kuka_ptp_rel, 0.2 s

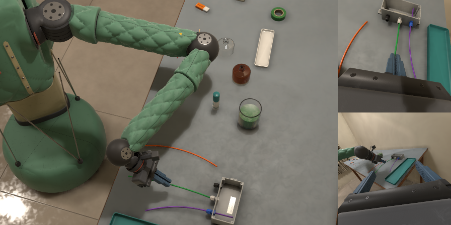R joints 50 12 -21 86 -78 74 -49, 886 28 969, -2 100 -7, 100 2 -2, 110. L joints 78 61 -79 120 -138 106 103, 749 406 843, 42 54 -73, 78 -62 -1, 3. Torso joints 482. Camera 1348 278 2334, -49 13 -86, 36 93 -6

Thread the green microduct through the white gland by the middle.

R: PTP_REL {A1 -0.09, A2 0.05, A3 0.02, A4 0.08, A5 0.02, A6 0.00, A7 -0.02}
L: PTP_REL {A1 -0.05, A2 0.13, A3 0.03, A4 -0.39, A5 -0.10, A6 -0.40, A7 -0.36}
L: GRIP(0.0)
